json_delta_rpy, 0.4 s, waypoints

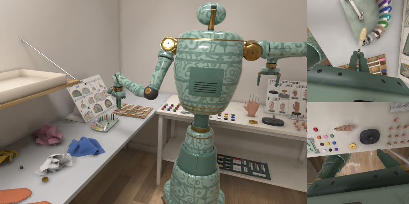R 319 -439 292, 0 0 -100, 0 -100 0, 110. L 19 587 113, 1 1 -100, 57 82 1, 7. Base. Camera -1342 18 654, 92 21 -32, 23 -97 2

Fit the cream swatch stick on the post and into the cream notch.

{"right": {"position": {"x": 0.1, "y": 0.0, "z": -0.1}}, "left": {"position": {"x": -96.7, "y": 54.1, "z": -1.7}, "rotation": {"roll": 0.1, "pitch": -0.1, "yaw": 29.0}, "grip": 0.05}, "base": {"forward": -0.1, "left": 0.0, "turn_left": 0.0}}
